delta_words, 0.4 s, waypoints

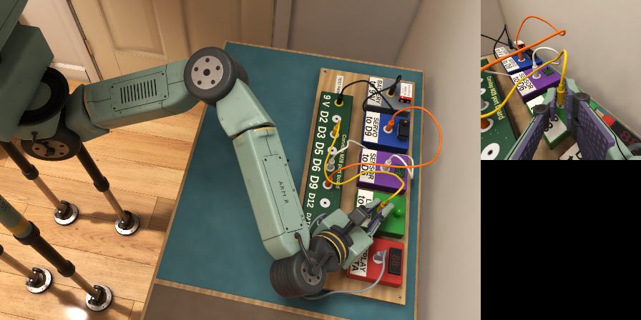R 255 849 358, 70 38 61, 66 1 -75, 10. Base. Camera 1786, -1 88 48, 100 1 0

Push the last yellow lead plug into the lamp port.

R right 9 away 3 tipaway 0 close 10 B499500500
